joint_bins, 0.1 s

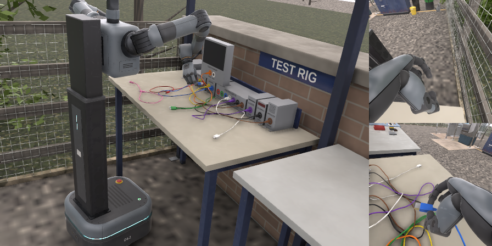R joints 107 48 -120 97 -76 95 33, 456 -218 969, 30 -37 -88, -82 -56 -4, 4, tips 17 31 107, 25 57 110, 6 46 62, -14 43 56. L joints 97 110 -119 119 -87 101 44, 282 438 989, 5 47 -88, 97 19 16, 18, tips 17 -22 108, 26 -70 109, 6 -44 75, -13 -40 67. Torso joints 678. Base. Camera -852 -1548 1568, 62 67 -41, 75 -66 7

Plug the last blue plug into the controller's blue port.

128 128 128 128 128 128 128 0 128 128 128 128 128 128 128 128 128 128 128 128 128 129 128 129 128 128 128 48 128 128 128 128 128 128 128 128 128 128 128 128 128 127 128 125
